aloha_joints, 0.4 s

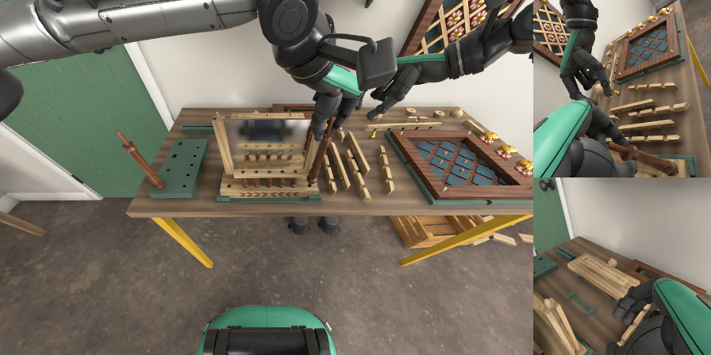R joints 79 68 -50 98 -72 66 -164, 552 -221 210, -19 53 -82, 94 35 0, 28, tips 14 25 124, 24 68 125, 6 68 125, -10 40 66, -22 39 59. L joints 116 23 -86 106 83 -61 29, 463 -114 212, 8 -1 -100, -51 86 -5, 7, tips 15 -30 124, 16 -60 125, 7 -45 62, -10 -42 56, -22 -42 50. Torso joints 168. Base. Head 0 38. Camera 181 0 423, 63 0 -78, 0 -100 0
[2.030, 0.397, -1.497, 1.854, 1.449, -1.066, 0.498, 0.07, 0.015, -0.030, 0.124, 0.016, -0.060, 0.125, 0.007, -0.045, 0.062, -0.010, -0.042, 0.056, -0.022, -0.042, 0.050, 1.378, 1.180, -0.870, 1.708, -1.248, 1.156, -2.858, 0.30, 0.014, 0.025, 0.124, 0.024, 0.068, 0.125, 0.006, 0.068, 0.125, -0.010, 0.040, 0.066, -0.022, 0.039, 0.059, 0.168, 0.000, 0.000, 0.000, 0.000, 0.668]

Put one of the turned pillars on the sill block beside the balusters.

[2.019, 0.385, -1.495, 1.813, 1.480, -1.076, 0.464, 0.00, 0.017, -0.045, 0.120, 0.019, -0.046, 0.120, 0.007, -0.045, 0.062, -0.010, -0.042, 0.056, -0.022, -0.042, 0.050, 1.378, 1.180, -0.870, 1.708, -1.248, 1.156, -2.859, 0.30, 0.015, 0.024, 0.124, 0.024, 0.069, 0.125, 0.006, 0.068, 0.125, -0.010, 0.040, 0.066, -0.022, 0.039, 0.059, 0.168, 0.000, 0.000, 0.000, 0.003, 0.667]
